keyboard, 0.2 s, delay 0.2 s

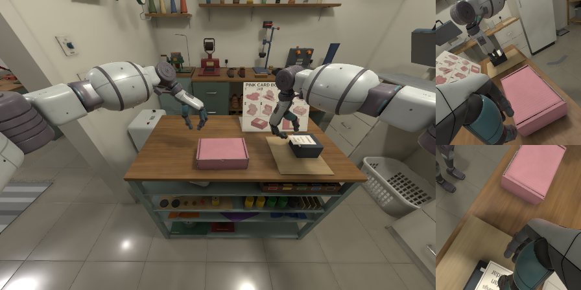R 351 408 586, 69 73 -5, -72 69 5, 36, tips 21 30 153, 30 86 155, 6 86 155. L -112 386 604, -1 100 -9, -100 -1 -2, 18, tips 22 -39 153, 30 -77 155, 6 -77 154. Base. Head 0 40. Camera 1363, 0 64 77, 100 0 0

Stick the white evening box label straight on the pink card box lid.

R> d1
